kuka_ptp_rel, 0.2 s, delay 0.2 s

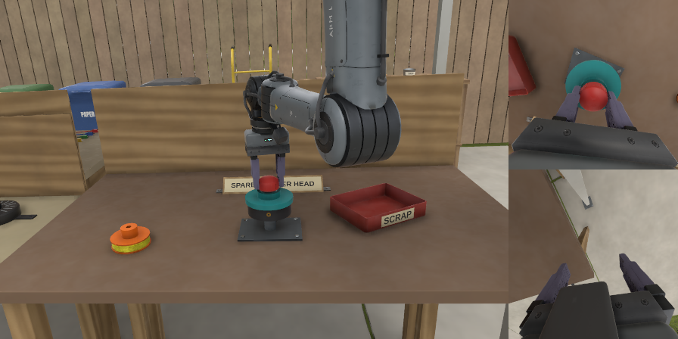R joints -20 3 -6 115 11 -95 -4, 316 -233 130, 0 0 -100, 0 -100 0, 94. L joints -11 -6 31 108 3 -95 -14, 311 421 126, 0 0 -100, -37 93 0, 46. Torso joints 667. Base. Camera -546 221 467, 91 25 -33, 24 -97 -5

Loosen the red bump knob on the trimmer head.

L: PTP_REL {A1 -0.39, A2 1.84, A3 -3.30, A4 -0.41, A5 10.00, A6 -0.28, A7 17.46}
L: GRIP(36.9)
